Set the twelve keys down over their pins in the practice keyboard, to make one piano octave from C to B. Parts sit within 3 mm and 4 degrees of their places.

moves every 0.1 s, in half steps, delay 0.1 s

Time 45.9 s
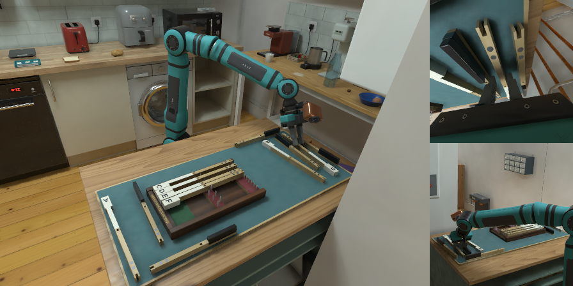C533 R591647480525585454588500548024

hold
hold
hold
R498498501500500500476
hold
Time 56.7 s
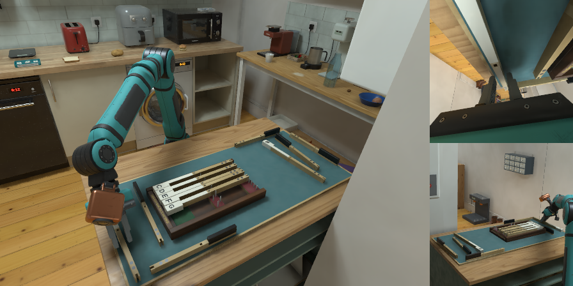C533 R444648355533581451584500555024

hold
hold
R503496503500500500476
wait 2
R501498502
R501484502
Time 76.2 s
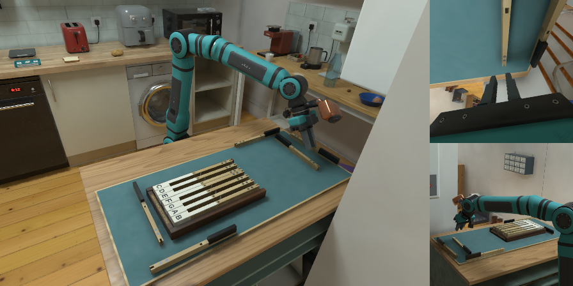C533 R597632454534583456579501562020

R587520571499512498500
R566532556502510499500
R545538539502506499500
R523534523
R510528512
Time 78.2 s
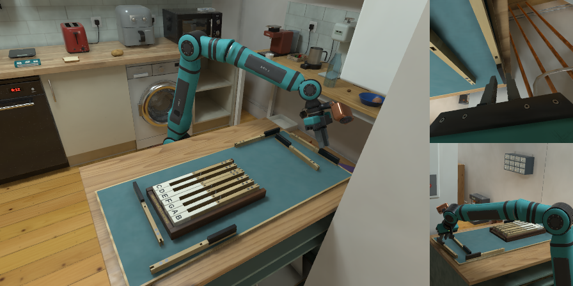C533 R613641467531583454583500555024

R496518501
hold
R497502503
hold
hold
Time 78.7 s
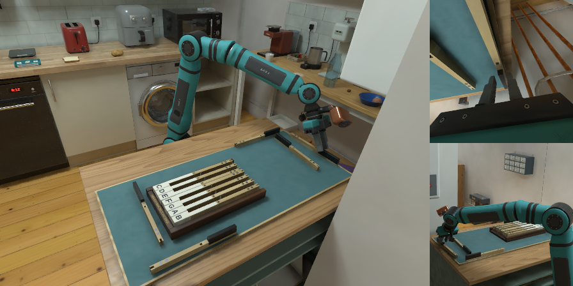C533 R613644467531583454583500555024

R498496501
hold
R498496501500500500476
hold
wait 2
R498482501
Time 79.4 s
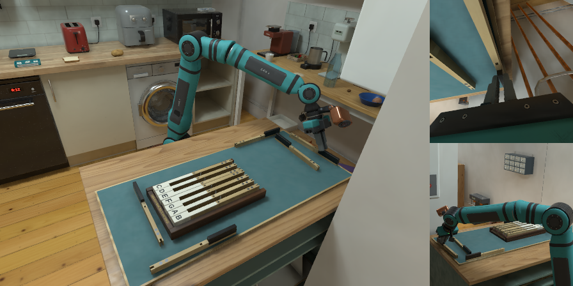C533 R613644467531583454583500555010

R498458501
R494432500500504500500
R485414498500508500500
R473416491500518500500
R456434484500528500500
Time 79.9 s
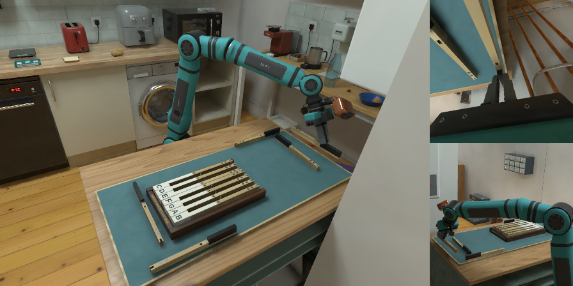C533 R611632467529583452585500552010

R441456475500538500500
R432474472498544501500
R425484471498548501500
R421490471498550501500
R416494468500550500500
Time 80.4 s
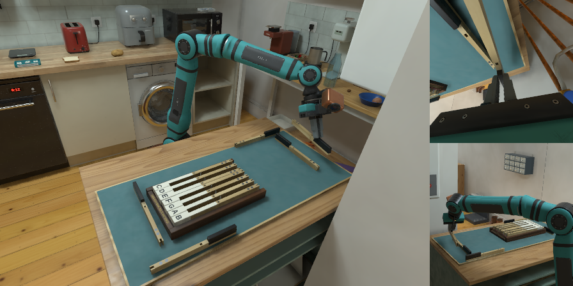C533 R598627461514583446597499524010

R409496466501552502500
R398498463501552502500
R386498458501552502500
R374498453501550502500
R365498449501550502500
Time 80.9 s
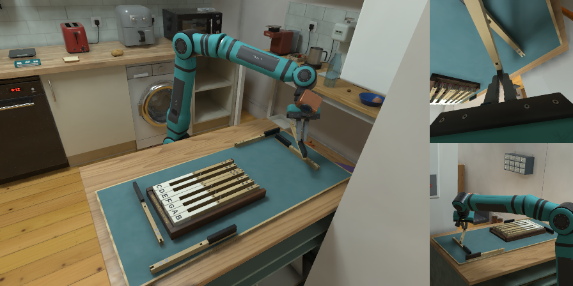C533 R578626452494583445599499488010

R358498447501548502500
R356498448500546500500
R354498446501544502500
R355498446501540502500
R355498446499538502500
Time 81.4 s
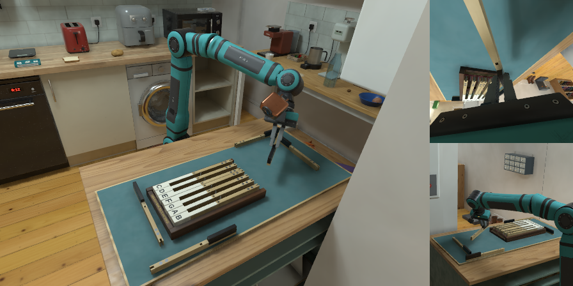C533 R549627441476583450590500457010

R356496448498536501500
R356496448498536501500
R356498448501536502500
R357498445501534502500
R358500447501534502500
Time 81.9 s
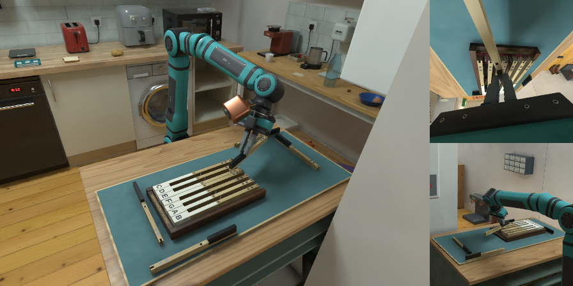C533 R520627429464583458576500435010

R358498447500534500500
R358498449500532500500
R367500451500530500500
R382504457501528502500
R403508465501524502500
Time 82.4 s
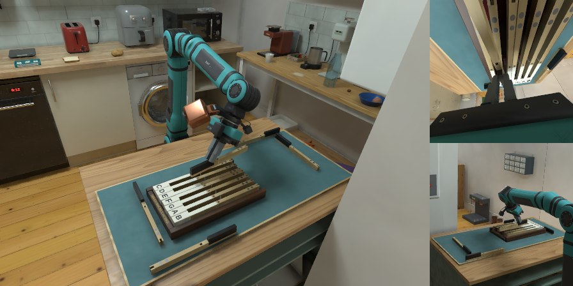C533 R492627418456584467560500420010

R426512473501518502500
R449514483499512502500
R473512491
R489508499
R498504501500500500500
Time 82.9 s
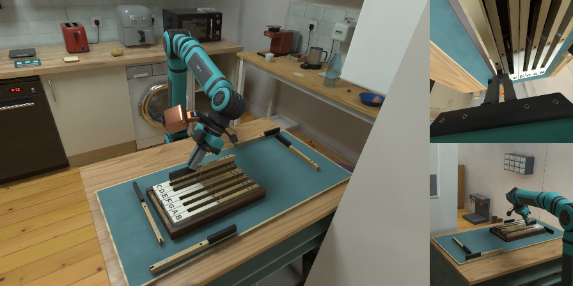C533 R482630414452583471552500415010

hold
hold
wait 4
R501498504
hold
hold
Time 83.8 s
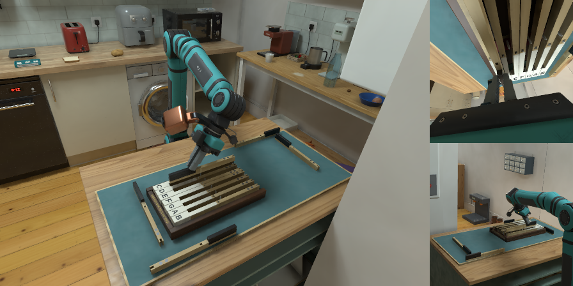C533 R482630414452583471553500415010

hold
R501498502
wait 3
R499500502
R499504502
R499508502
R501510502
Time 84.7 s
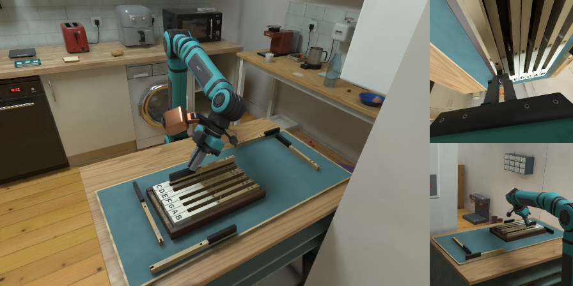C533 R482631414452583471553500415010

R501512502
R500512500
R498512501
R498512501
R499514502
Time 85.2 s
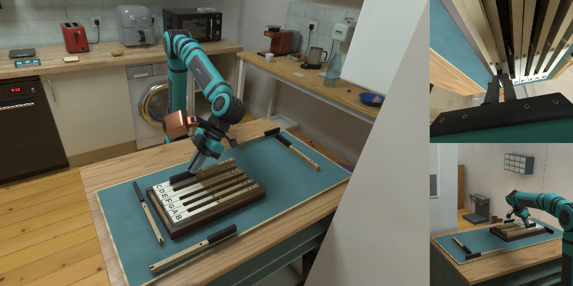C533 R483634414453583471553500415010

R499514502500500500500
R499514502
R499512502
hold
hold
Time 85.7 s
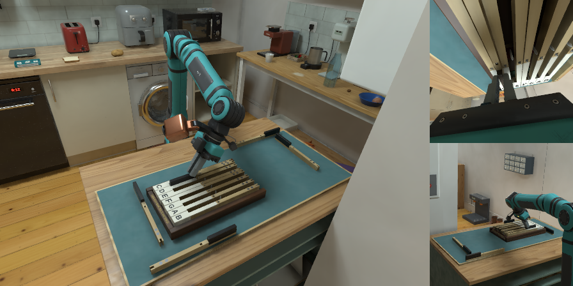C533 R483637414453583471553500415010

hold
R498498501500500500510
R498498501500500500509
hold
R501498502
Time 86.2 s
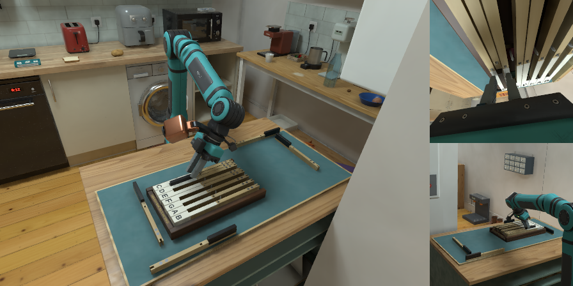C533 R482637414453583471553500415019

R501496502
R504480505500498500500
R509462508500496500500
R527454521500488500500
R549460534500478500500
R575474551500466500500
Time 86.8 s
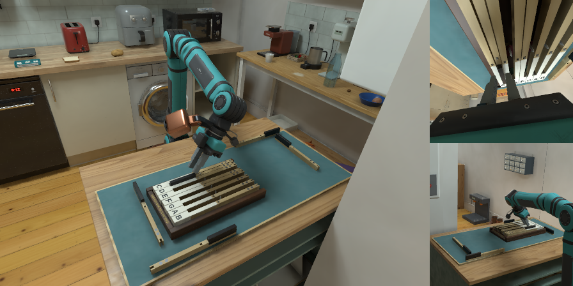C533 R486632417454583468557501418019

R593484563501458498500
R603492570501454498500
R608496571501452498500
R610500572501450498500
R610498572501450498500
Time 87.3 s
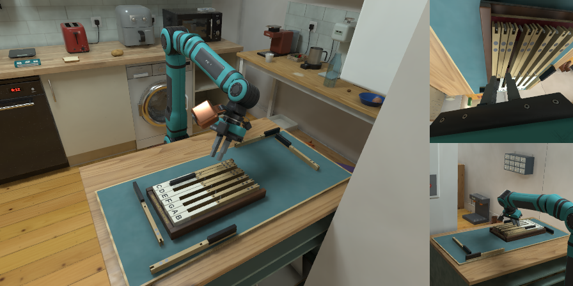C533 R507630430467583456580501440019

R611500574501450498500
R611498574501452498500
R609500577501452498500
R611498576501450498500
R609498577501450498500
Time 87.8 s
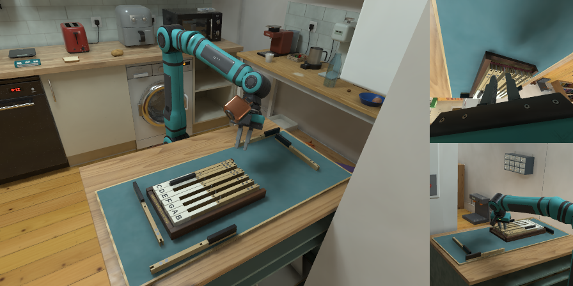C533 R530630446484584448596501472019

R611498576501450498500
R611500576503450497500
R611498576503450497500
R610498579503450497500
R610498579501450498500
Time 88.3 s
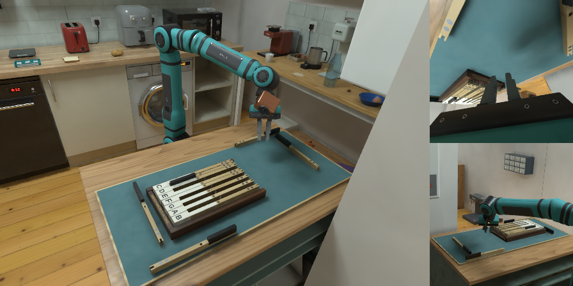C533 R553630462503585447600501507019

R610500579501452498500
R607504577501452498500
R600514573503454497500
R590526566502460499500
R566538550502470499500
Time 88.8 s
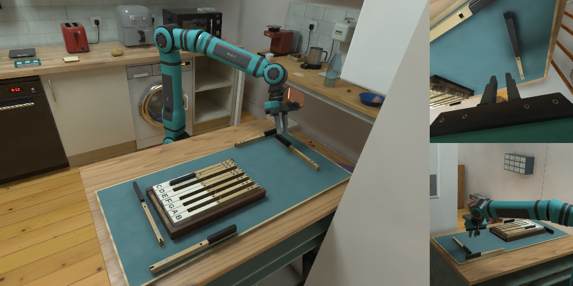C533 R574632477520585452592501539019

R544544531502480499500
R521542517
R509532508
R501518504
hold
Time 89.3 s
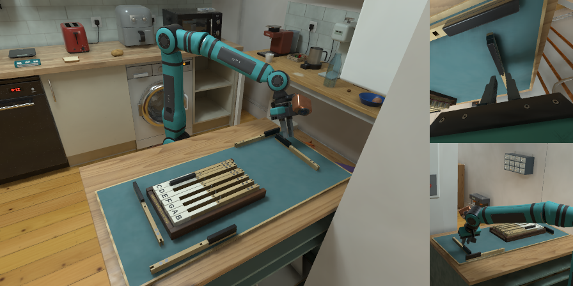C533 R580640481524586454588501547019

hold
R496498501
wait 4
R496496499
hold
hold
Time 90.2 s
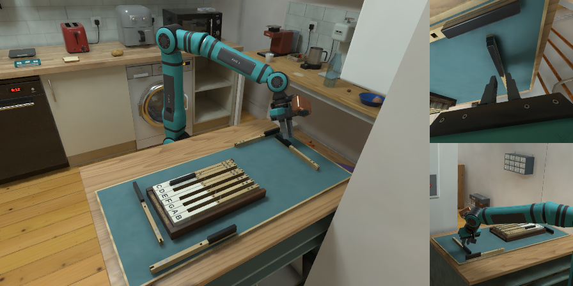C533 R580640481524586454588500547019

hold
R496508501499500498505
R496518501
R496522501
R499518502
hold
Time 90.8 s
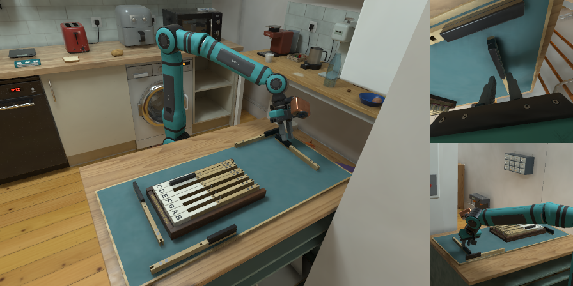C533 R580643481525585454588500547024

hold
hold
hold
R498498501500500500476
hold
hold
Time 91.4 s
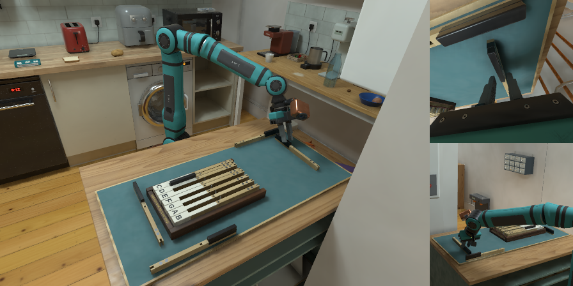C533 R580644481525585454588500547011

hold
R498484501
R498460501
R496432499500498500500
R491412498
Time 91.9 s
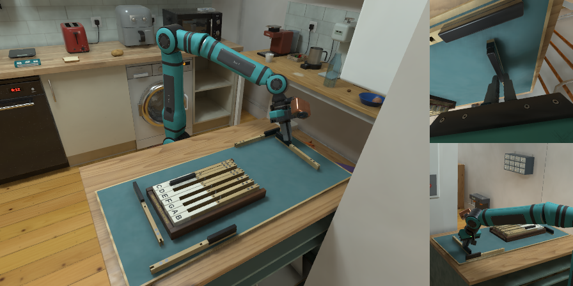C533 R580640481525586454588500547010

R480410487498490501500
R463422473500482500500
R444444456499472498500
R425468442499464498500
R412482432498458499500
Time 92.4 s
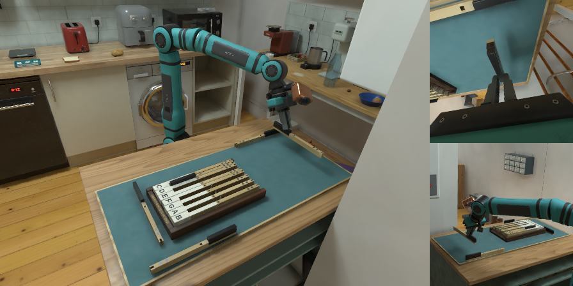C533 R572626475531586459580500559010

R406492427498454499500
R404496426498454501500
R402496426498452501500
R402496426498452501500
R402496426498452501500
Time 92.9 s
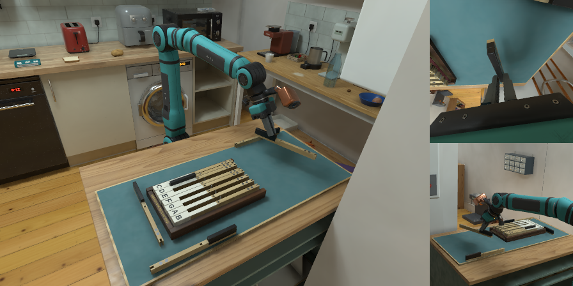C533 R553625459543585471556500583010

R402496426498452501500
R402498428500452500500
R402498428500452500500
R402498426500452500500
R400498429500452500500
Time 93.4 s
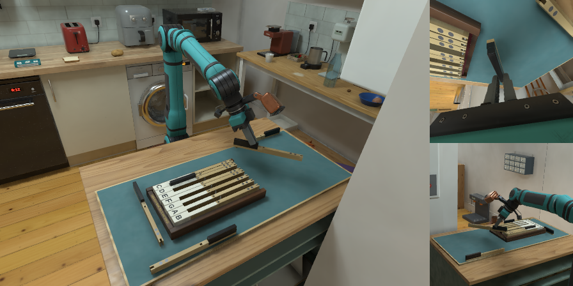C533 R533625444551585487524500597010

R400498427500452500500
R400500429500452500500
R400498429501452502500
R400500429501452502500
R400498429501452502500
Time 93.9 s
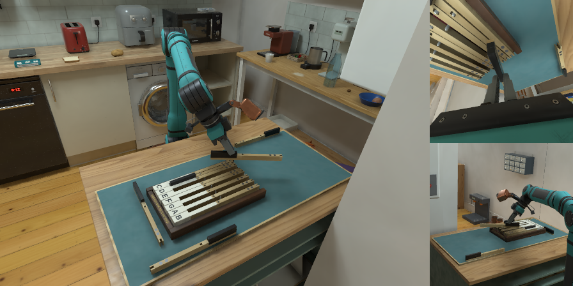C533 R512625428552585505489501599010

R400500429501452502500
R400500429501452502500
R406504433501456502500
R416508441501460502500
R435514454501468502500
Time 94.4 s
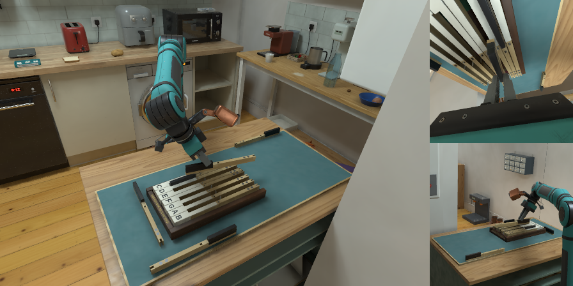C533 R492626413548585522458501591010

R453522466501476502500
R471524479501486502500
R485518490
R496510499
R501502502500498500500
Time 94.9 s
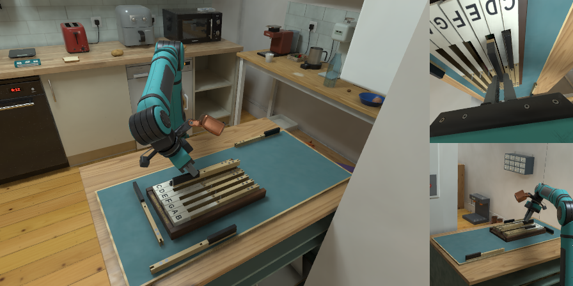C533 R486630408545585527448500585010

hold
hold
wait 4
R504498505
R505498505
hold
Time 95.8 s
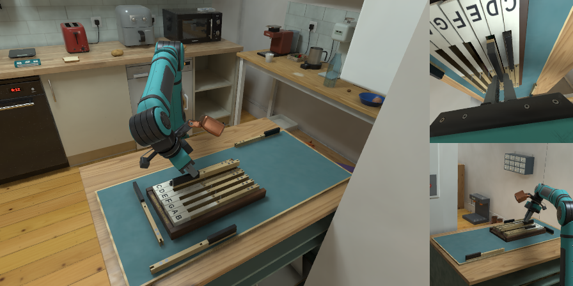C533 R486630408545585527447500585010

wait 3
R501498502
R501502502
R501506502
R501510502
R501512502
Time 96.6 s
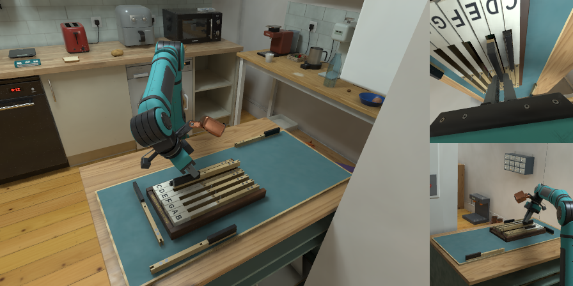C533 R486631408545585527447500585010

R501512504
R501512504
R501512504
R501512502
R501512502
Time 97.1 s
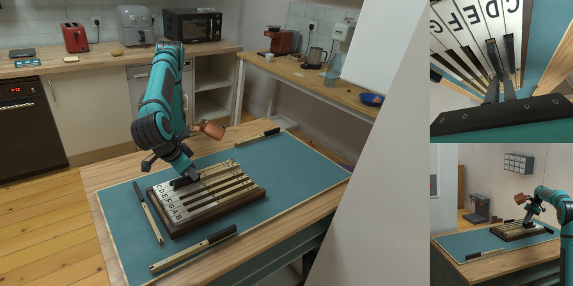C533 R486634408545585527447500585010

R501512502
R501512502
R502512501
hold
hold
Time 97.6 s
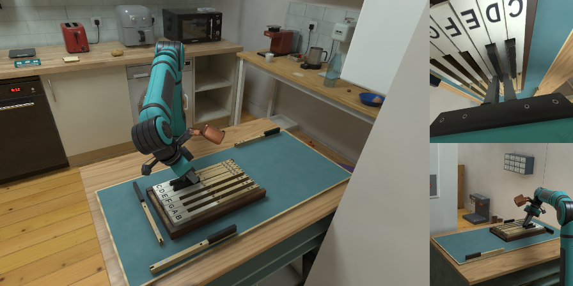C533 R486637408545585527447500585010

R501498504
hold
hold
R501498502498498501510
R501498502498498501509
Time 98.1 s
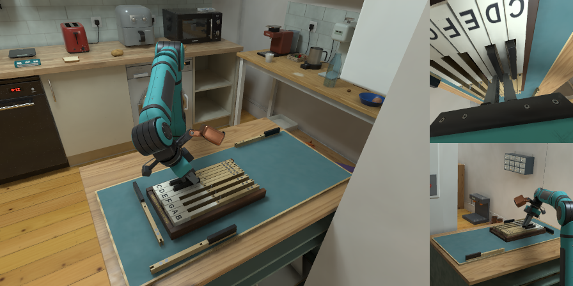C533 R486638408545585527447500585021

hold
R504482505500500500500
R507462510
R520452527
R539456549
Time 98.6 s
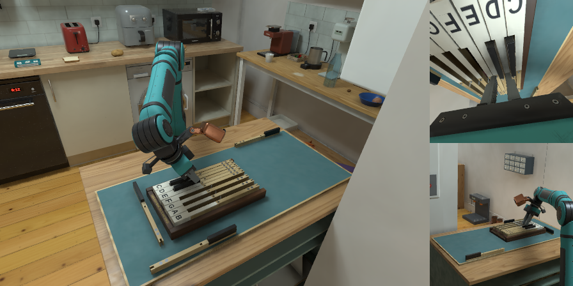C533 R487634409545585527447501585019

R561470574
R579482594
R589492608
R593494615
R594496617
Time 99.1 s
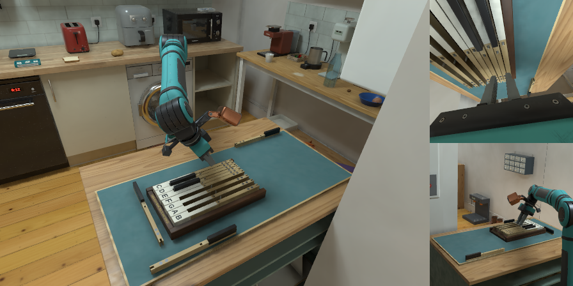C533 R502630428544586527447501585019

R596496616500500500500
R595498614
R595498614
R593498615
R594496617
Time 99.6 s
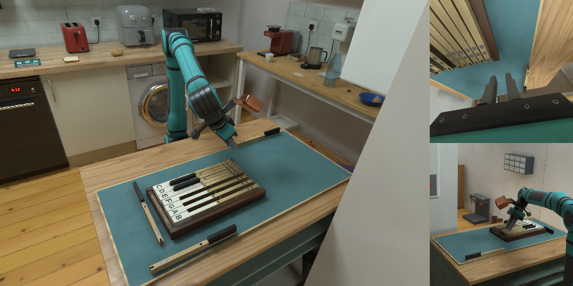C533 R522630452544586527447500585019

R594496617
R593496615
R593498615
R595496614
R595498614
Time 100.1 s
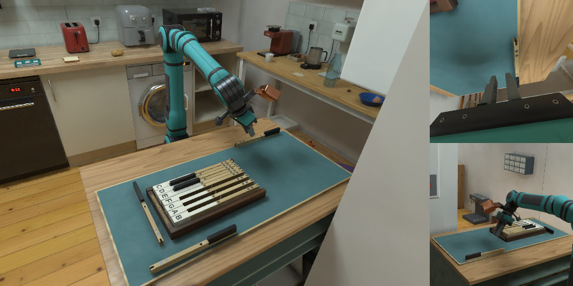C533 R541630476543586527447500585019

R593500615
R587510606
R578520596
R561536574
R542544551
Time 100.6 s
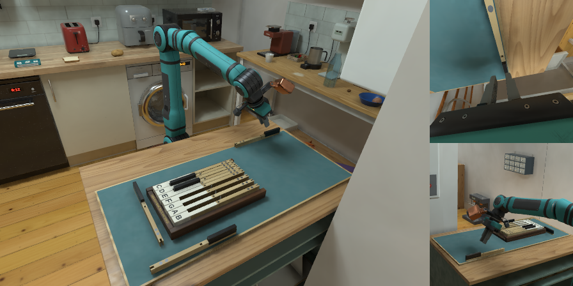C533 R558633497543586527447500585019

R523544529
R510534512
R502522506
hold
hold
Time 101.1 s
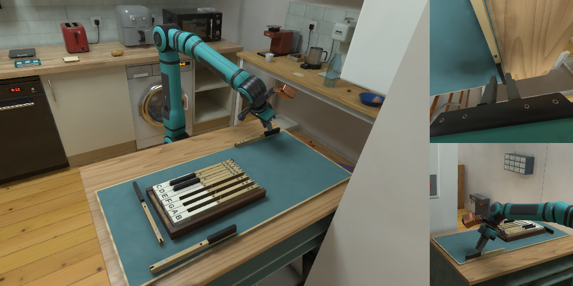C533 R561640500544586527447500585019

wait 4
R496496499
hold
hold
hold
R499510502500500500505
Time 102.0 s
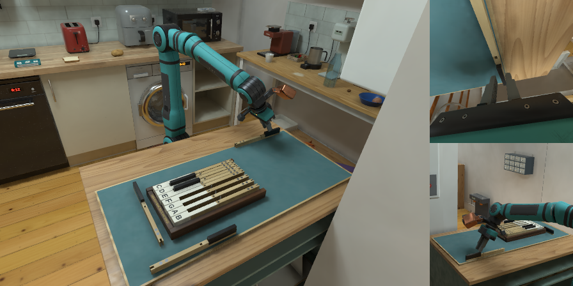C533 R561640500544586527447500585019

R499518502
R499524502
R498518501
R498510501
hold
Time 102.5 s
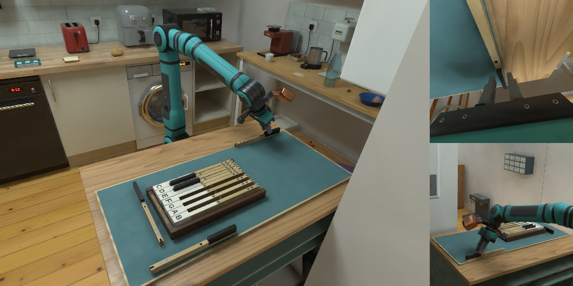C533 R561644500544586527447500585024

hold
hold
R498498501500502500476
hold
hold
hold
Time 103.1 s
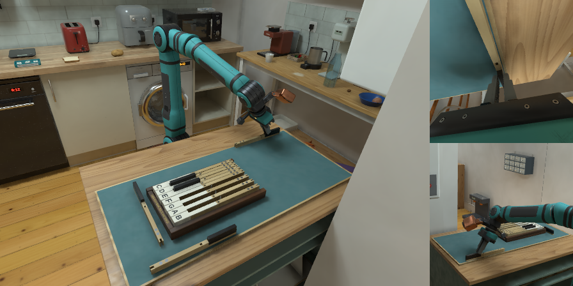C533 R561644500544586527448500585010

R499484502
R499458502
R498430499500502500500
R494408493500506500500
R486408479500518500500
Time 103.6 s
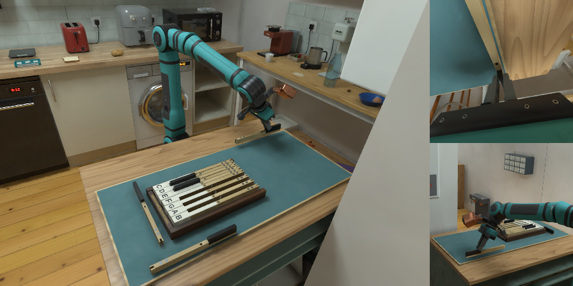C533 R561636500544586527449500586010

R473424458500536500500
R460448432500558500500
R446472407498578501500
R436486392498592501500
R427494384498600501500
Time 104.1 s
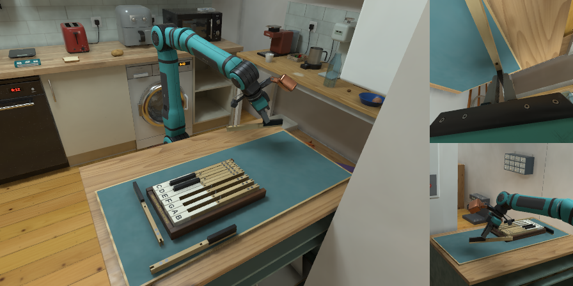C533 R553625485551586507487499599010

R424498380498602501500
R422500379496604501500
R420498379496604501500
R418498380496604501500
R416498382496602501500
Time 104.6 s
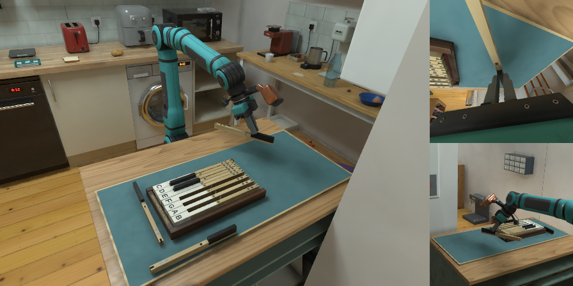C533 R538625460543586471558499582010

R414498383499602502500
R415498385499604502500
R413498386499604502500
R414498387497604503500
R412498390497604503500
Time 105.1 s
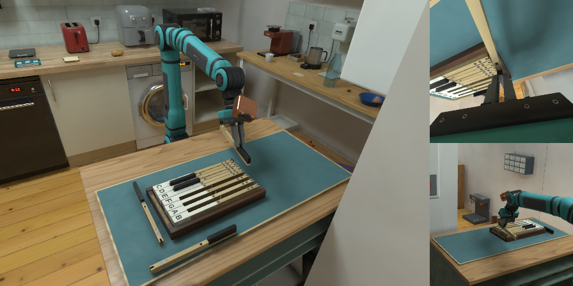C533 R521625436512586451598498522010

R413498392499604502500
R413498394499604502500
R414498396499602504500
R416500401499600504500
R422502410501594504500
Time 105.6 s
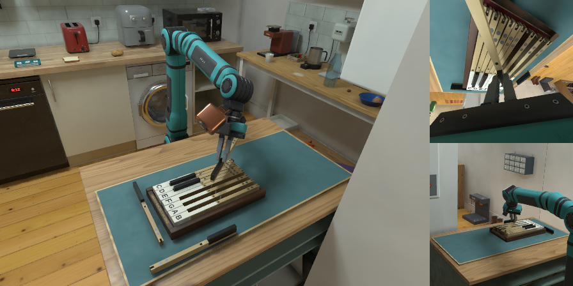C533 R503625413476586455587499451010

R431506420501584502500
R444514437501568502500
R458522454501550502500
R473524472501532502500
R486518487
